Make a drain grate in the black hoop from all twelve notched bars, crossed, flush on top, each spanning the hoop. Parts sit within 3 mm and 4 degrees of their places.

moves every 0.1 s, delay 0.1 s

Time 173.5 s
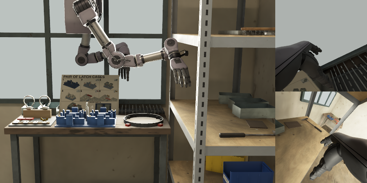C511 R559573677512599498521496402096t515488623i526605624m505606625r484606622l460602603e469547717 L480593859506600501512500401096t515512623i526395624m505394625r484394622l460398603e400556852

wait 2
Rr501490501l500498501
Rr504458494l505476507
Rr505437467l511447495
Rr503450447l512441467
Rr501479455l507463454
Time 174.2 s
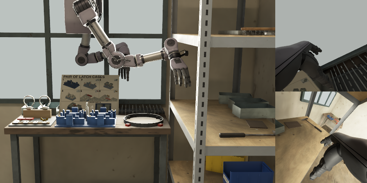C511 R559573677512599498521496402096t515488623i526605624m505606625r488561613l466573609e469547717 L480593859506600501512500401096t515512623i526395624m505394625r484394622l460398603e400556852

Rl501491467
Rr500501493l499502485
Rl500501494
R498502499499499500500t500503501i500497501m500496500 L502499499500501499500
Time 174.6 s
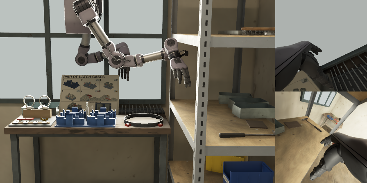C511 R559573677512599498521496402096t515488623i526605624m505606625r489540568l473538563e469547717 L480593859506600501512500401096t515512623i526395624m505394625r484394622l460398603e400556852

R495505499498497500500t500507501i499493501m500493500 L504499498500502498500
R489511497497494500500t500510501i499490501m500490500 L507498497499503497500
R485516496496491499500t500511500i499490500m500490500 L510497496499504496500
R480521495495488499500t500510500i499491500m500489500 L514495494499506494500
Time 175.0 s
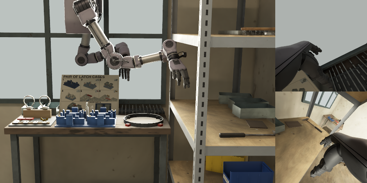C511 R556575676512599496526493404089t515495624i525598626m505599625r489540566l473537560e466549716 L482593858509600500509499400096t515512623i526395624m505394625r484394622l460398603e400556852

R474524494493486499500t500510500i499490500m500489500 L518493491499508492500
R471523496492485499500t500510500i499490500m500489500 L520492490499508491500
R470522498492483499500t500511500i499490500m500489500 L523490489499509489500
R470518499493483499500t500511500i499490500m500489500 L524488488499510488500
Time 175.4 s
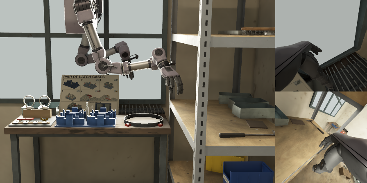C511 R546584674514598489544484412062t515508624i524585626m505585625r489540566l473537560e449556713 L490590855519598497499497400096t515512623i526395624m505394625r484394622l460398603e400557849

R470515501493484499500t500510500i499490500m500489500 L523487488500510488500
R469512504493484499500t500510500i499489500m500490500 L523485488500510488500
R468510506493483499500t500509500i499489500m500490500 L522484487500509488500
R468507507493483499500t500510500m500489500 L522482487500509487500
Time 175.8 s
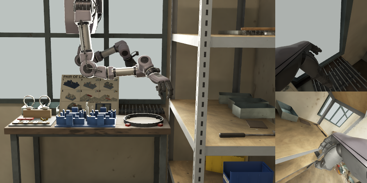C511 R534591675519597482563474427036t515521624i523572626m505571625r489540566l473537560e428559710 L500584850534594492484498401096t515512623i526395624m505394625r484394622l460398603e400557846

R468504508493483499500t500510500i499493499m500495500 L521481487500509487500
R468502511494483499500t500504500i500495500m500495500 L520479487501509487500
R468500513494483499500t500504500i500496500 L520478487501508487500
R467498514494482499500t500504499i500497499m500497499l500500499 L518477486501508487500
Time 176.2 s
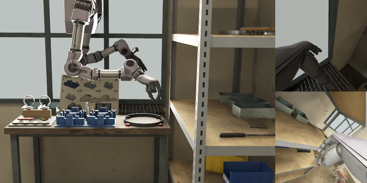C511 R520592679525594478579467448016t515531624i522562625m505562626r489540566l473537560e408557707 L510576844549586487471502404096t515512623i526395624m505394625r484394622l460398603e400557842

R468495516495482499500t501515496i499492498m500493497r500500497l500500498 L517475487501508487500
R467493518496483499500t500501500i500499500m500499500r500500499l500500499 L516475488502508487500
R467491520496483498500i500502501m500502501r500500501l500500501 L515474488502507487500
R468490520496483498500l500500501 L512475489501506488500
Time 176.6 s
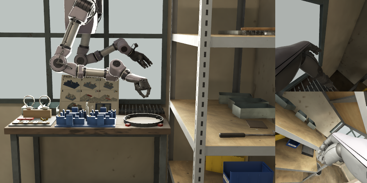C511 R507590686532592477589462473001t516540623i521556625m505556624r489540565l473537559e389550704 L518565838563576482461510409096t515512623i526395624m505394625r484394622l460398603e400558839

R470488520497483498500i500502500r500500501 L510477490501505489500
R475489519498486499500 L508482492501504490500
R479490515498488499500 L507486494501503492500
R485493511499492499500 L504490496501502495500
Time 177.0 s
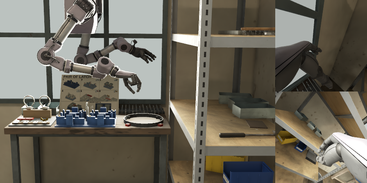C511 R495585694539590481591459496010t515534624i522560625m505560625r489540566l473537560e374541701 L523555833572565478456519412096t515512623i526395624m505394625r484394622l460398603e400558836

R491495507499495499500 L503493497500502497500
R495498504500497500500 L502496499500501498500
hold
L500500499
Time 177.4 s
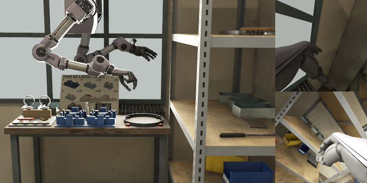C511 R490583698542589483591458505011t515534624i522560625m505560625r489540566l473537560e369536700 L524551832575561477455522413096t515512623i526395624m505394625r484394622l460398603e400558835

hold
hold
B498498504
B494491515
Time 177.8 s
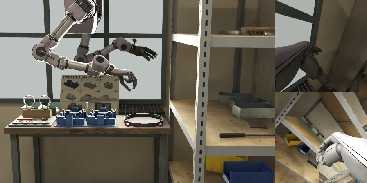C511 R490583698542589483591459505011t515534624i522560625m505560625r489540566l473537560e369536700 L524551832576561477455522413096t515512623i526395624m505394625r484394622l460398603e400558835

B488483529
B482474544
B477466557
B473460566
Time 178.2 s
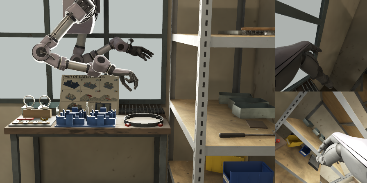C511 R492583698543589486590459512011t515534624i522560625m505560625r489540566l473537560e371536690 L516551834577561482462522410096t515512623i526395624m505394625r484394622l460398603e392558828

B471457571
B471455575
B471455575
B472458570
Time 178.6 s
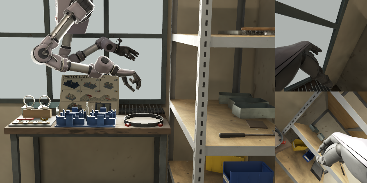C511 R496583697545589495586459531011t515534624i522560625m505560625r489540566l473537560e379536665 L491551836579561498481522404096t515512623i526395624m505394625r484394622l460398603e372558804

B475461564
B479467554
B483474543
B488484528
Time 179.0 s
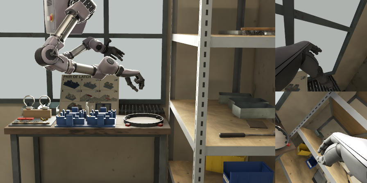C511 R500583697545589504578459546011t515534624i522560625m505560625r489540566l473537560e392536644 L470551832578561513500522402096t515512623i526395624m505394625r484394622l460398603e358558779

B495493513
B499498507
B500499510
B499496520
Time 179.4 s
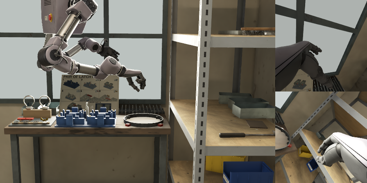C511 R502583698544589507576459551011t515534624i522560625m505560625r489540566l473537560e396536638 L464551831577561518505522403096t515512623i526395624m505394625r484394622l460398603e355558771

B499493530
B499491539
B499489547
B499488556
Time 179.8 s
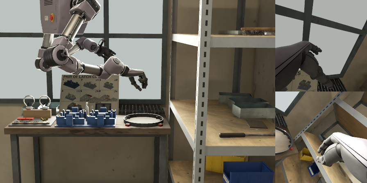C511 R505583705544589510571459557011t515534624i522560625m505560625r489540566l473537560e405536637 L456551834575561524513522403096t515512623i526395624m505394625r484394622l460398603e353558766

B498486562
B498485568
B499484574
B499483577
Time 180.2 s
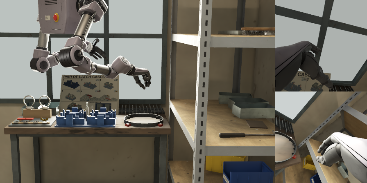C511 R510583720541589518560459569011t515534624i522560625m505560625r489540566l473537560e424536635 L439551839570561537530522407096t515512623i526395624m505394625r484394622l460398603e350558753

B499482581
B498482582
B498482583
B499481584
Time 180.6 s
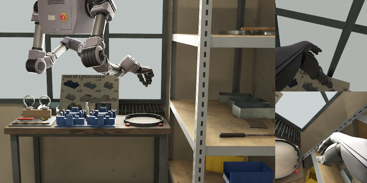C511 R513583741536589527543459581011t515534624i522560625m505560625r489540566l473537560e449536639 L416551840559561552551522417096t515512623i526395624m505394625r484394622l460398603e349558736

B499481583
B499483579
B499484577
B499485570
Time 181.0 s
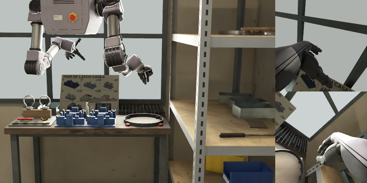C511 R511583763529589535522459588011t515534624i522560625m505560625r489540566l473537560e473536648 L393551835545561565570522432096t515512623i526395624m505394625r484394622l460398603e353558718

B498485566
B498487558
B499489551
B499490544
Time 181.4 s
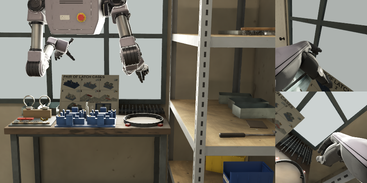C511 R505583780521589540504459591011t515534624i522560625m505560625r489540566l473537560e491536659 L375551828531561573582522446096t515512623i526395624m505394625r484394622l460398603e359558705

B499492535
B499494526
B500497517
B500499508
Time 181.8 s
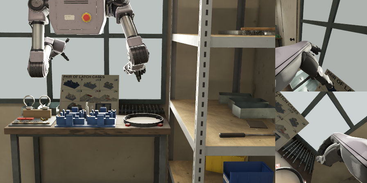C511 R501583789517589542494459591011t515534624i522560625m505560625r489540566l473537560e499536668 L366551822523561576587522456096t515512623i526395624m505394625r484394622l460398603e364558698

hold
hold
hold
hold
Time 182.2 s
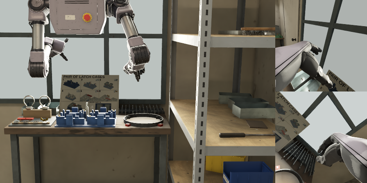C511 R500583790516589542493459591011t515534624i522560625m505560625r489540566l473537560e500536669 L365551821522561576588522457096t515512623i526395624m505394625r484394622l460398603e364558697

R505505504498499497500
R511511509496499494500
R519520517492498490500
R526527523489496486500
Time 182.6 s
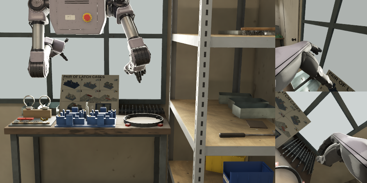C511 R503586792521590539489463592011t515534624i522560625m505560625r489540566l473537560e501538671 L365551821522561576588522457096t515512623i526395624m505394625r484394622l460398603e364558697

R530531528485493483500
R529532530482490483500
R524532532480486485500
R518531534479482487500
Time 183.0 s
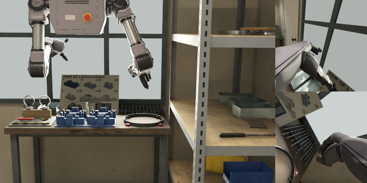C511 R516600803538590521472489596011t515534624i522560625m505560625r489540566l473537560e505546688 L365551821522561576588522457096t515512623i526395624m505394625r484394622l460398603e365558697

R507526534480477491500
R496521532482474495500
R485514531485471499500
R475508530488470503500
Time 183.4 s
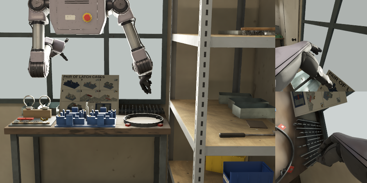C511 R518611817543590510442519579011t515534624i522560625m505560625r489540566l473537560e506554712 L365551821522561576588522457096t515512623i526395624m505394625r484394622l460398603e365558697

R468502529493470506500
R463497528496470508500
R461492527499470510500
R459488526502471510500
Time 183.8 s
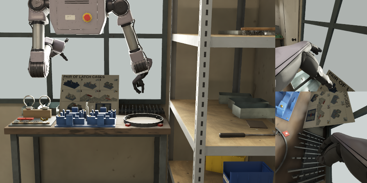C511 R503611830528594518412518545011t515534624i522560625m505560625r489540566l473537560e502555732 L365551821522561576588522457096t515512623i526395624m505394625r484394622l460398603e365558697

R460486524504473510500
R461484521505475511500
R468485518505478509500
R476488513504484507500
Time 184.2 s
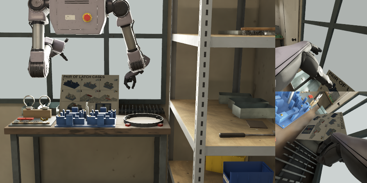C511 R486605840505595530400503508011t515534624i522560625m505560625r489540566l473537560e497554746 L365551821522561576588522457096t515512623i526395624m505394625r484394622l460398603e365558697

R483492509503489505500
R490495505502494503500
R495498502501497501500
hold
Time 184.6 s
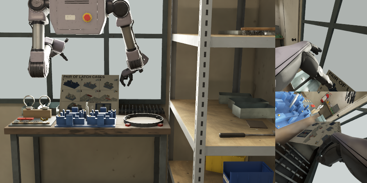C511 R479602844495594534400497493011t515534624i522560625m505560625r489540566l473537560e495552753 L365551821522561576588522457096t515512623i526395624m505394625r484394622l460398603e365558697

hold
hold
R501501500 L500502500
R501506500e501506500 L500506500e500506500
R500513500e501513500 L500513500e500514500
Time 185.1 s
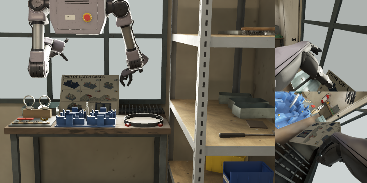C511 R479602844495594534400497493011t515534624i522560625m505560625r489540566l473537560e495552753 L365552821522561576588522457096t515512623i526395624m505394625r484394622l460398603e364558697

R500519500e500520500 L500519500e500520500
R500523500e500521500 L500523500e500521499
R500527500e499522501 L500527500e500521498
R499526500e499522500 L500526500e500521498
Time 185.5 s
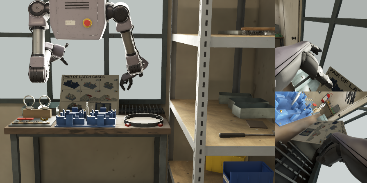C511 R479611844495594534400497493011t515534624i522560625m505560625r489540566l473537560e495559753 L365561822522561576588522457096t515512623i526395624m505394625r484394622l460398603e364565697

R500522500e500521500 L500521500e500521500
R500520501e501521500 L500520500e500521500
R500521500e501521500 L500521500e500522500
R500521500e501521500 L500521500e500521500
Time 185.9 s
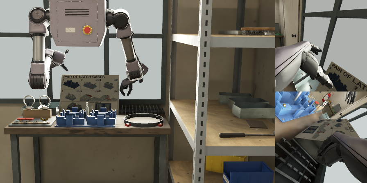C511 R479621844495594534400497493011t515534624i522560625m505560625r489540566l473537560e494568753 L365571821522561576588522457096t515512623i526395624m505394625r484394622l460398603e365574697

R500520500e501520500 L500520500e500520500
R500520500e501521500 L500520500e500521500
R500520500e501521500 L500520500e500521500
R500520500e501521500 L500519500e500521501
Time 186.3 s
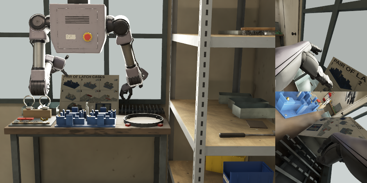C511 R479629844495594534400497493011t515534624i522560625m505560625r489540566l473537560e494577753 L365579821522561576588522457096t515512623i526395624m505394625r484394622l460398603e365582697

R500520500e501521500 L500520500e500521500
R500519500e501521500 L500519500e500521501
R500515500e502521499 L500515500e500522502
R500508500e502514500 L500508500e500515502
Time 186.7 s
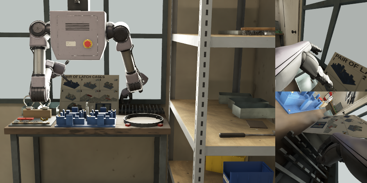C511 R479638844495594534400497493011t515534624i522560625m505560625r489540566l473537560e494586753 L365587821522561576588522457096t515512623i526395624m505394625r484394622l460398603e365591697

hold
hold
hold
hold
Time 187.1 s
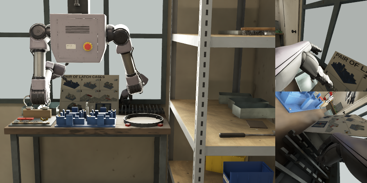C511 R479639844495594534400497493011t515534624i522560625m505560625r489540566l473537560e495590753 L365588821522561576588522457096t515512623i526395624m505394625r484394622l460398603e365595698

R500501500
R499505500
R499510499500500501500
R499513499
R500513499
